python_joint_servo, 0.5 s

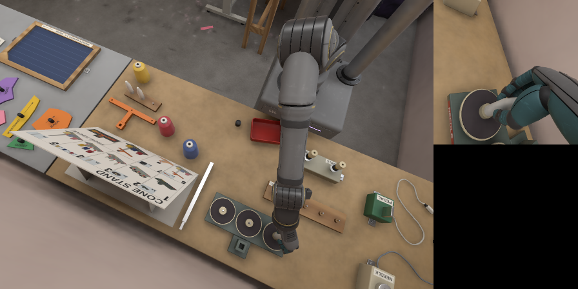R joints 24 46 37 99 -14 13 -29, 552 116 77, -1 -2 -100, 77 63 -2, 11, tips 10 27 103, 17 51 105, 3 51 104. Torso joints 574. Base. Camera 620 -101 761, -35 -10 -93, -40 91 5
arm.servo_j([0.416, 0.801, 0.648, 1.733, -0.240, 0.227, -0.512])
arm.gripper.move(0.011)
arm.move_thumb(0.010, 0.027, 0.103)
arm.move_index(0.017, 0.051, 0.105)
arm.move_middle(0.003, 0.051, 0.104)
torso.move(0.574)
base.move(0.000, 0.000, 0.000)

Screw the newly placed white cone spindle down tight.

arm.servo_j([-0.729, 0.704, -0.527, 1.825, 0.178, 0.119, 0.356])
arm.gripper.move(0.000)
arm.move_thumb(0.014, 0.035, 0.102)
arm.move_index(0.017, 0.043, 0.103)
arm.move_middle(0.003, 0.048, 0.104)
